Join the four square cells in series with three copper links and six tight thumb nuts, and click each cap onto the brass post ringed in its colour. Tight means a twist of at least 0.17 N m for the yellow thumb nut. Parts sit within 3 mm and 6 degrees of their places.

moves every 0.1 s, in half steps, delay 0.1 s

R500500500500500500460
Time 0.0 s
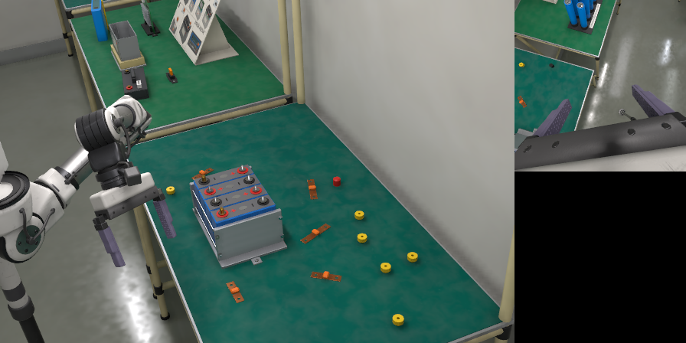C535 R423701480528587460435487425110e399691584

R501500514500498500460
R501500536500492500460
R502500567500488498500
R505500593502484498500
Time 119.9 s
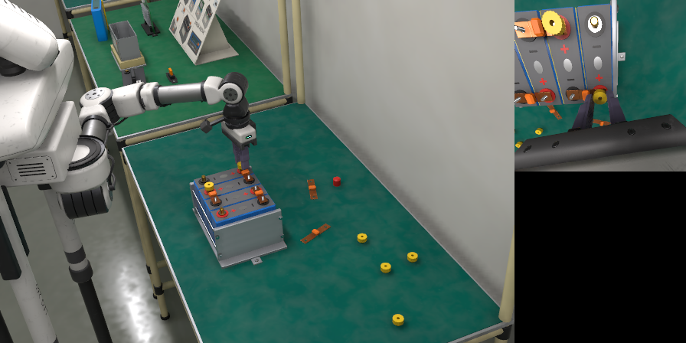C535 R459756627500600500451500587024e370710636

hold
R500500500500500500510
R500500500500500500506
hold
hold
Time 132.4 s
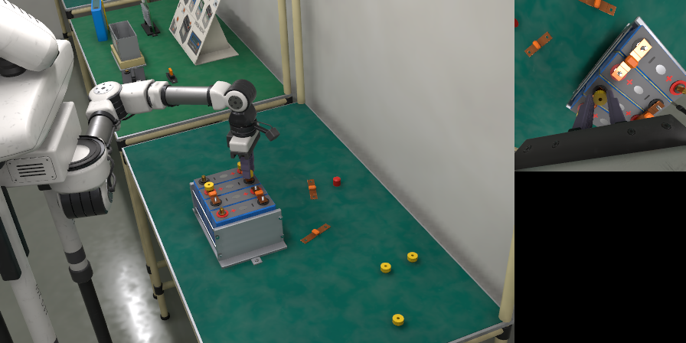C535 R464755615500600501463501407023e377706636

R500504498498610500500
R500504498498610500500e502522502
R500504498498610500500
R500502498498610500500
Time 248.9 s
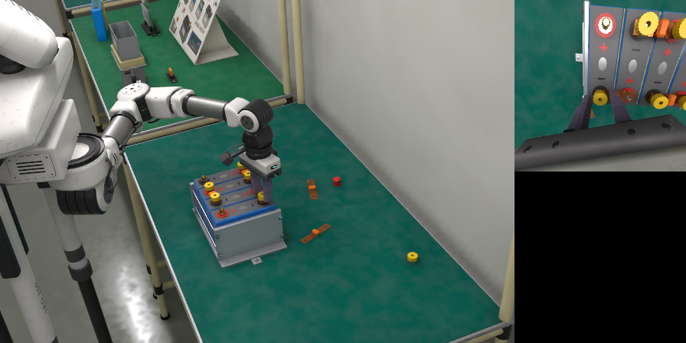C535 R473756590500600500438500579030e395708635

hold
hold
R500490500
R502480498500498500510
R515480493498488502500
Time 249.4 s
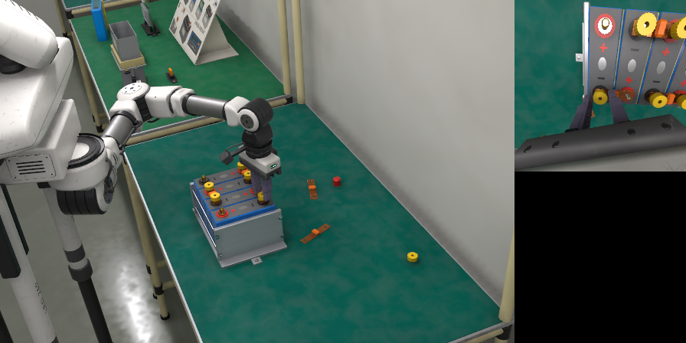C535 R473755590500600500438500579030e395708635

R530484488497478505500
R544486486495472505500
R552484482493466505500
R553486480493464505500
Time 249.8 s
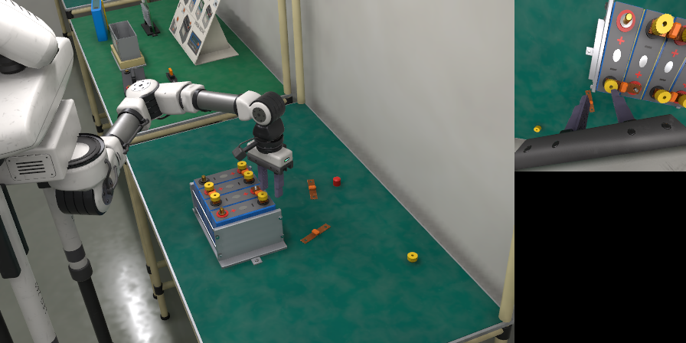C535 R481751587496600496423500564040e405705632

R553490480493464505500
R553498480493462505500
R553506480492462503500
R553514480492464503500
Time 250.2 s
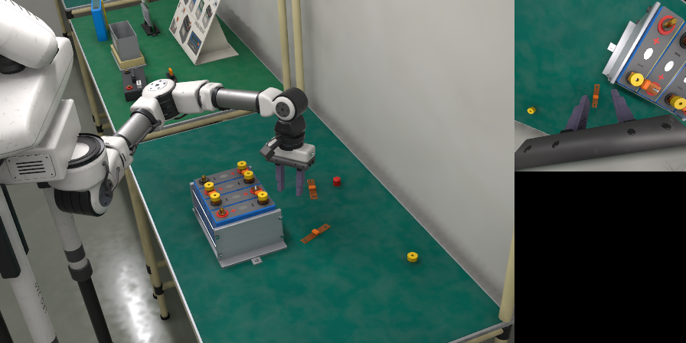C535 R492749583494599489410500544040e413704629

R553520480490464502500
R553524480490464502500
R554526482492464501500
R553524480492464499500
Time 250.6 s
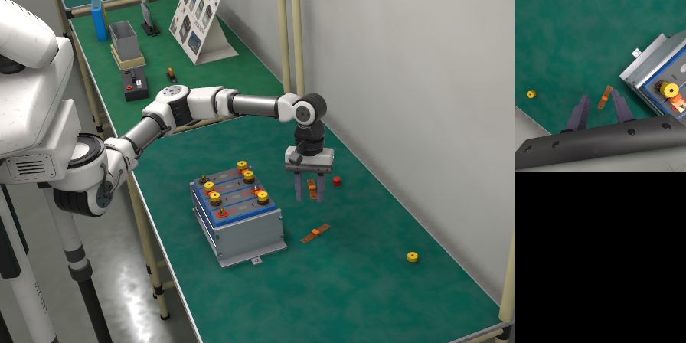C535 R503754579496598481402500518040e422707625

R555524480492462499500
R556526482492462499500
R556526482491464497500
R556526482491464497500
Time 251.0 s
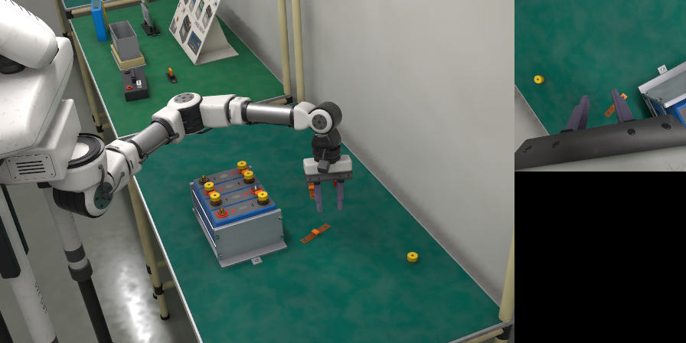C535 R515759575502597475401500490040e429710621

R556524482491464497500
R556524482491464496500
R556524482491464496500
R556524482491462496500
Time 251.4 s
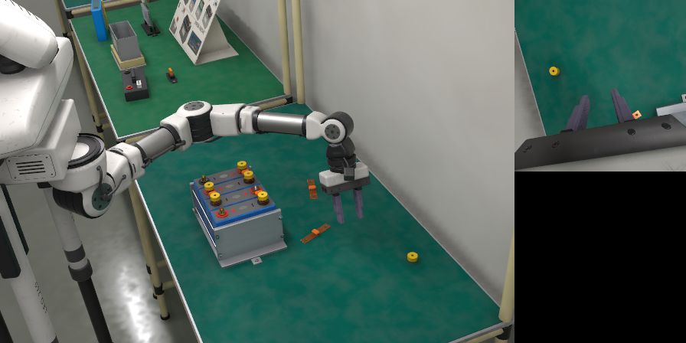C535 R527765571511595470407500463040e434715617

R556524482493462493500
R556526484493464493500
R556526484493464493500
R556526486495464493500
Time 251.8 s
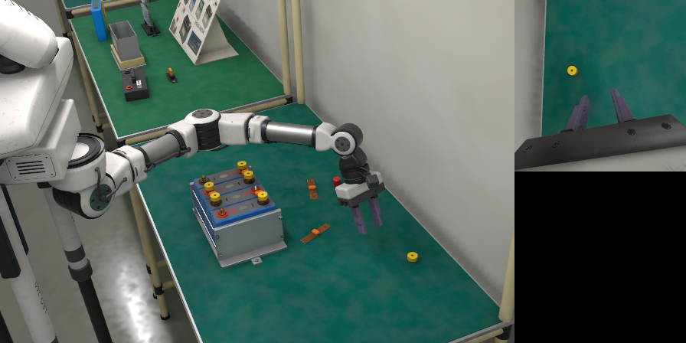C535 R541771567525592469423500437040e440719611

R556524486495464493500
R556524484494462491500
R556526486494462491500
R553526488496464491500
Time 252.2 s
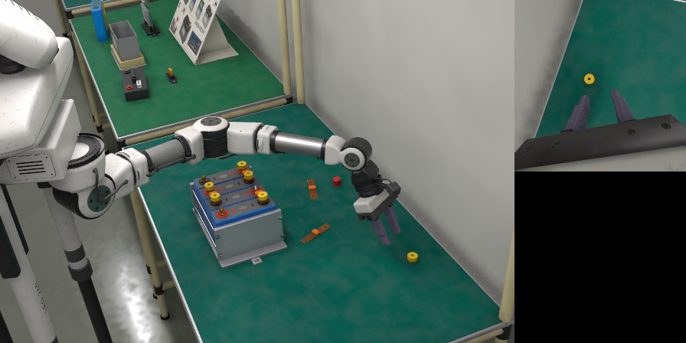C535 R552775564536589473440500420040e444721607

R549528489496464491500
R537526491497470492500
R525522493499476494500
R518516497499482494500
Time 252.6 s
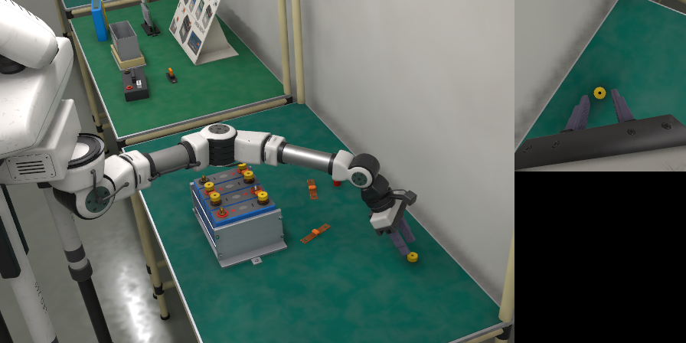C535 R562782562547586481463500407040e448724601

R510512498499488496500
R504508501500494498500
R504502499500498498500
R502500500
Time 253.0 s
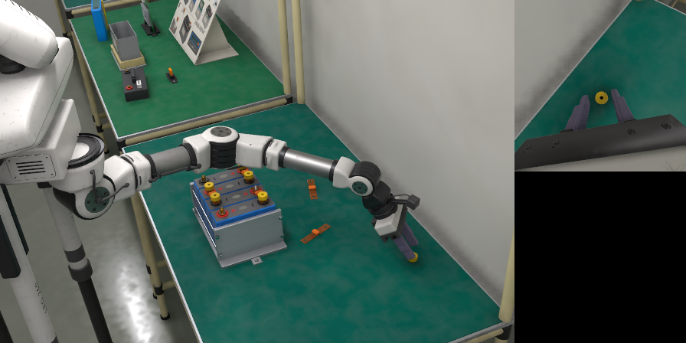C535 R563783561550585483469500405040e449725600

hold
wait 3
R502508500
R502514498
R502518498
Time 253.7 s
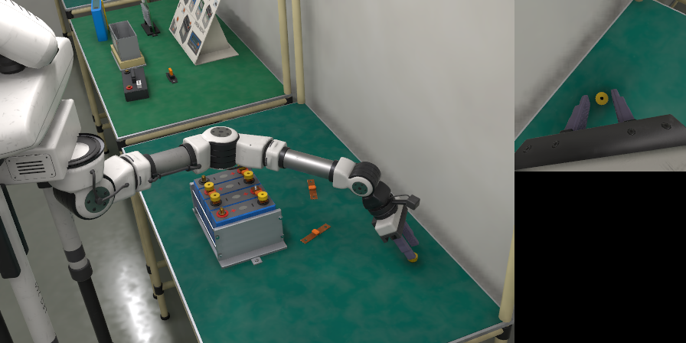C535 R564785561551585483469500405040e449726600

R502516498
R500514500
R500510500
hold
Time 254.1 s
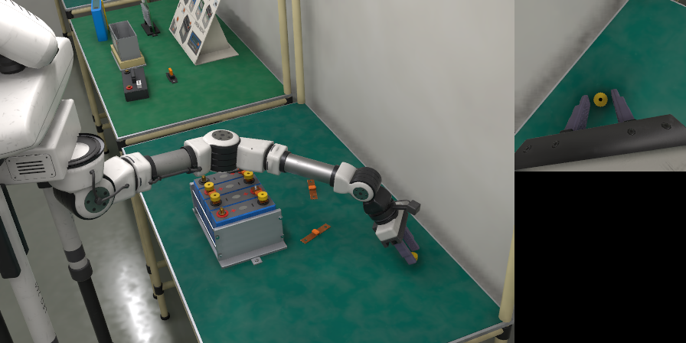C535 R564787561550585483469500405040e449727599

hold
R500500500500498500460
hold
hold
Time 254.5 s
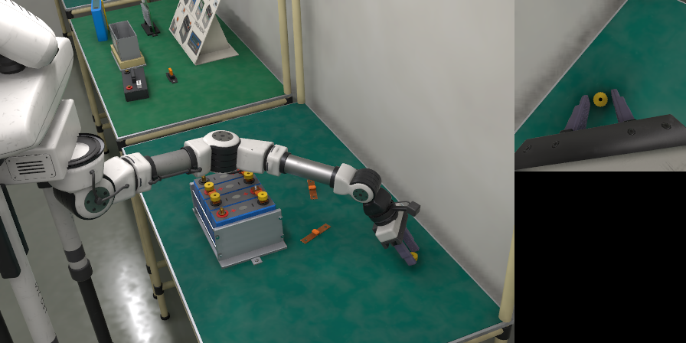C535 R564788561551585484469500405040e449727599

hold
hold
hold
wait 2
R500490500
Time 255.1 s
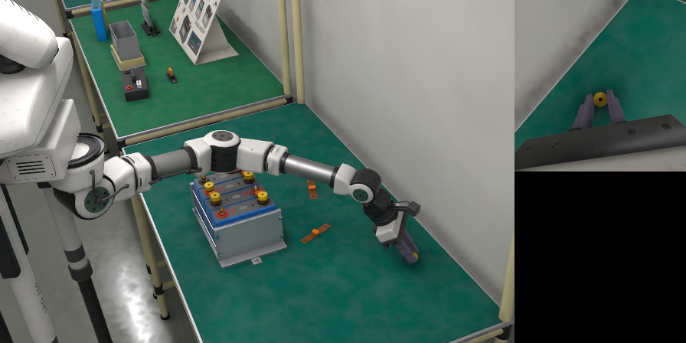C535 R564788561551585484470500405024e449727599

R496480501
R474472511500492500500e481492528
R447468524500480500500e461484552
R429462535500472500500
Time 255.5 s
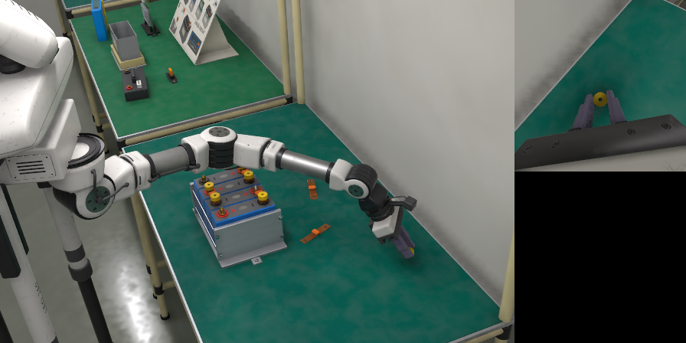C535 R558783564552585488476500403024e445724605

R416456540500470502500
R410454541500468502500
R410454541500466502500
R410456541500466502500
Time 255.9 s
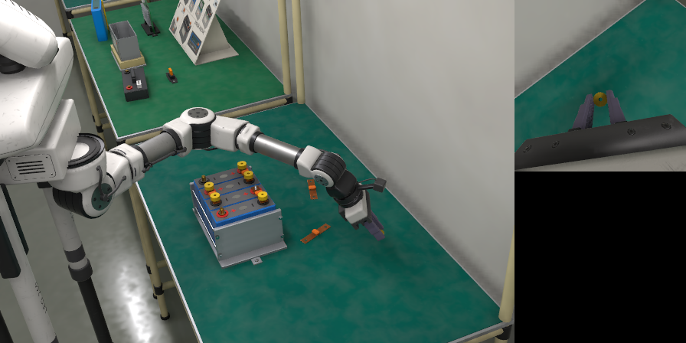C535 R540773572553585500500500400024e431717619

R410456543500466502500
R410454543500466500500
R410454541500466500500
R408452541498466502500
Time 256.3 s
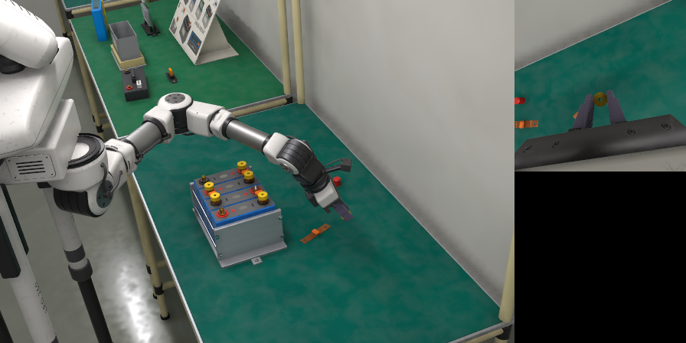C535 R523764580553584512522500402024e421712625

R408454541498466502500
R410454543500466502500
R408456543500466502500
R406456542500466502500
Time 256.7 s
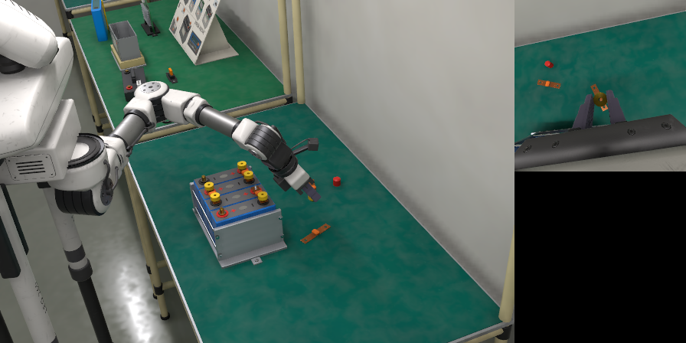C535 R500753590547585525548500412024e403705632

R404462542500466502500
R402474544500464502500
R402488542500466502500
R417502535500470502500
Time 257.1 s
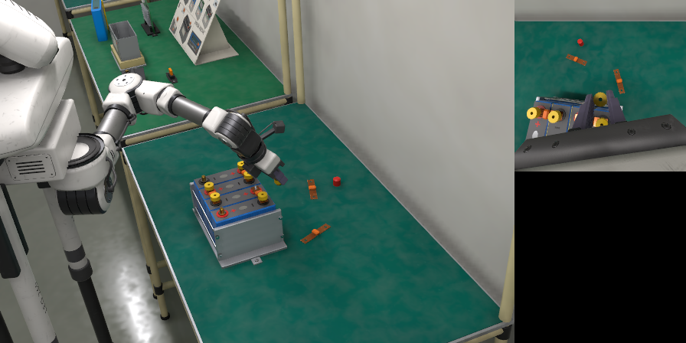C535 R479747599539585536568500427024e387701635

R438510528500476502500
R460514517500482502500
R475514511500488502500
R487510506500492500500
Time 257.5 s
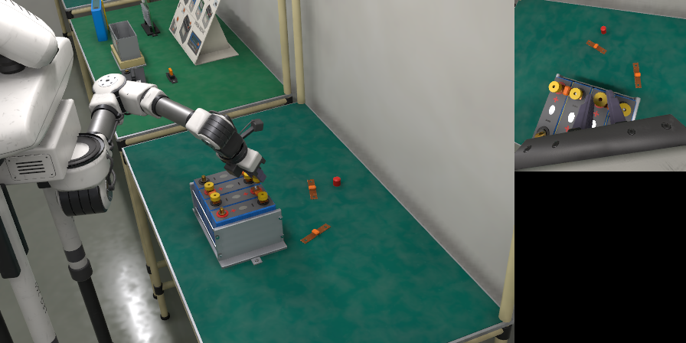C535 R469750603533585542578500437024e380701636

R494504503
R498502500500498500500
hold
R500500500
